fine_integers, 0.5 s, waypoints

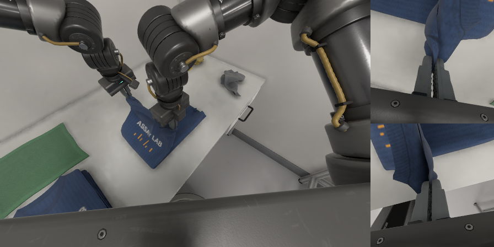R 395 12 960, 5 0 -100, 67 -74 3, 2. L 568 199 956, 27 3 -96, -65 74 -16, 5. Base. Head -5 55. Camera 122 -6 1352, 57 -5 -82, -9 -100 0
39465,1213,96024,29150,11230,746,236,56756,19893,95610,-10346,26791,-1019,485,0,0,0,-864,9610

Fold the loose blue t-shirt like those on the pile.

39163,4609,96003,28677,12465,754,0,54941,24731,95686,-11460,26308,-864,684,0,0,-699,-836,9601
